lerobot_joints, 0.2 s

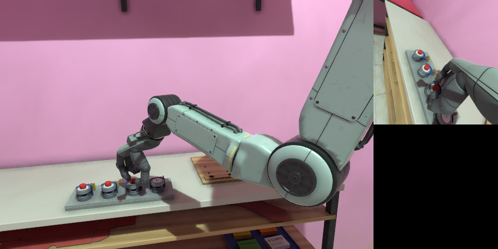R joints 50 13 94 2 -68 -3, 484 -435 47, 2 -2 -100, 68 -73 3, 14, tips 22 33 129, 23 80 131, 8 53 89, -13 49 79. Torso joints 646. Base. Camera 385 254 378, -9 -97 -23, -99 10 -4
{"j1.pos": 49.6, "j2.pos": 12.8, "j3.pos": 93.8, "j4.pos": 1.9, "j5.pos": -68.2, "j6.pos": -2.9, "grip.pos": 12, "thumb_x.pos": 22.2, "thumb_y.pos": 32.8, "thumb_z.pos": 129.0, "index_x.pos": 23.1, "index_y.pos": 79.8, "index_z.pos": 130.9, "middle_x.pos": 8.3, "middle_y.pos": 52.5, "middle_z.pos": 89.2, "ring_x.pos": -13.4, "ring_y.pos": 48.6, "ring_z.pos": 79.4, "t1.pos": 645.8, "forward.pos": 0.0, "left.pos": 0.0, "turn_left.pos": 0.0}

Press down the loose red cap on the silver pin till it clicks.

{"j1.pos": 49.6, "j2.pos": 12.8, "j3.pos": 93.8, "j4.pos": 1.9, "j5.pos": -68.1, "j6.pos": -2.9, "grip.pos": 10, "thumb_x.pos": 22.2, "thumb_y.pos": 34.8, "thumb_z.pos": 129.0, "index_x.pos": 23.1, "index_y.pos": 75.8, "index_z.pos": 130.9, "middle_x.pos": 8.3, "middle_y.pos": 52.6, "middle_z.pos": 89.4, "ring_x.pos": -13.3, "ring_y.pos": 48.6, "ring_z.pos": 79.5, "t1.pos": 645.8, "forward.pos": 0.0, "left.pos": 0.0, "turn_left.pos": 0.0}
